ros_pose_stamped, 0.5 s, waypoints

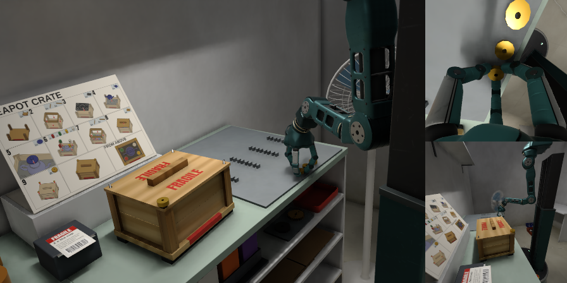R 349 -55 24, 0 0 -100, -100 -3 0, 21, tips 0 -18 151, 16 9 151, -17 10 152. Base. Camera -505 752 619, 81 -46 -37, -53 -84 -11
pose: {position: {x: 0.3491, y: -0.0551, z: 0.0239}, orientation: {x: 0.717, y: -0.697, z: 0.000, w: 0.001}}
gripper: {position: 0.0211}
thumb: {thumb_x: 0.0000, thumb_y: -0.0180, thumb_z: 0.1514}
index: {index_x: 0.0161, index_y: 0.0093, index_z: 0.1511}
middle: {middle_x: -0.0172, middle_y: 0.0100, middle_z: 0.1522}
base: {forward: 0.0000, left: 0.0000, turn_left: 0.000}

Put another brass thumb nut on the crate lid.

pose: {position: {x: 0.3699, y: -0.0399, z: 0.0650}, orientation: {x: 0.759, y: -0.651, z: 0.001, w: 0.001}}
gripper: {position: 0.0061}
thumb: {thumb_x: 0.0000, thumb_y: 0.0000, thumb_z: 0.1421}
index: {index_x: -0.0071, index_y: -0.0042, index_z: 0.1368}
middle: {middle_x: 0.0088, middle_y: -0.0051, middle_z: 0.1354}
